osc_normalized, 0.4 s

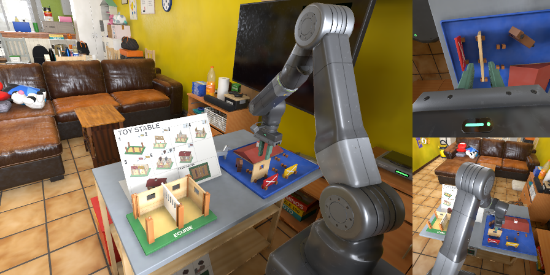R 496 -208 894, 0 0 -100, 100 4 0, 28. Base. Camera -46 508 1383, 73 -53 -44, -57 -82 6

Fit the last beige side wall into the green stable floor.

[0.002, -0.003, -0.193, 0.000, 0.000, 0.000, 0.50, 0.000, 0.000, 0.000]
